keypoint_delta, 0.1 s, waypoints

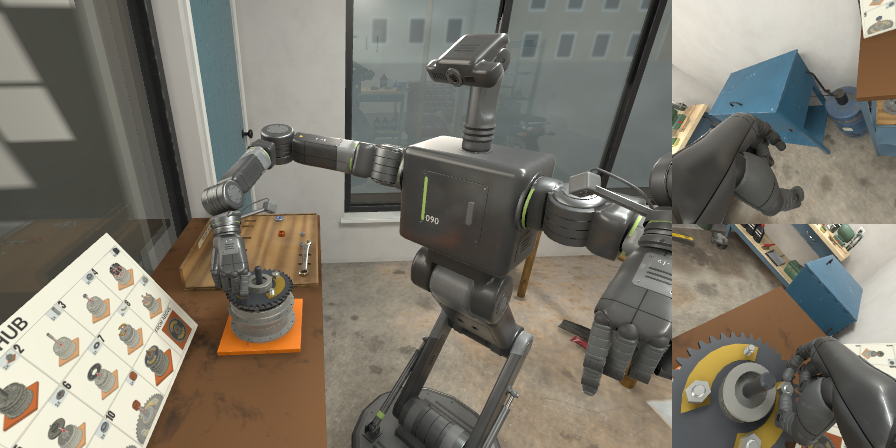R -211 495 673, 0 100 -1, 28 -1 -96, 5, tips 12 33 107, 19 60 109, 7 46 62, -10 43 56, -22 42 51. L 290 316 297, -1 100 0, 74 0 68, 33, tips 15 -14 124, 15 -80 125, 6 -43 74, -10 -40 66, -21 -39 60. Base. Camera 617, 0 43 90, 100 0 0

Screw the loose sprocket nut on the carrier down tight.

R499501499499500505500500496t500499500i500501500m500499501r500500500l500500500 L501500500496500497502500504t499500500m500500500r500500500l500500500 B500500501
